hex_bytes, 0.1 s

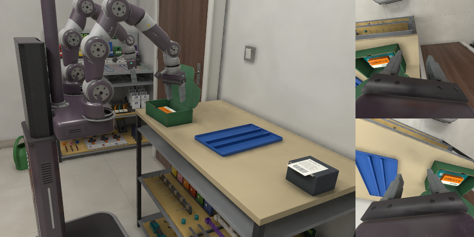R 8 358 1272, 14 98 11, -83 6 56, 62. L -232 361 1625, 14 99 9, -20 -6 98, 62. Base. Camera 544, 1 34 94, 100 -4 0

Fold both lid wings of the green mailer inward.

72A7698298037E264C6B87318CC8278167DC9C36B9800800800
